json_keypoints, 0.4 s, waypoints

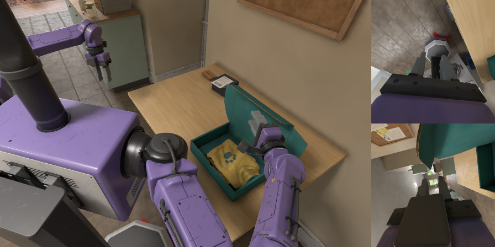R 349 -451 319, 93 37 -6, -7 0 -100, 28. L 523 228 247, -11 -7 -99, -1 -100 7, 37. Base. Camera -191 -369 795, 68 19 -71, 27 -96 0
{"right": {"points": [237.6, -495.0, 326.3, 350.4, -450.6, 342.4, 347.1, -450.5, 294.8]}, "left": {"points": [535.9, 236.1, 366.2, 523.0, 199.4, 249.1, 523.4, 256.5, 245.2]}, "base": [0.0, 0.0, 0.000]}

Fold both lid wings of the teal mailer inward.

{"right": {"points": [237.3, -494.8, 326.4, 350.2, -450.5, 342.6, 346.9, -450.4, 295.0]}, "left": {"points": [535.8, 235.9, 367.1, 523.1, 199.2, 250.1, 523.5, 256.2, 246.1]}, "base": [-0.1, 0.0, -0.252]}
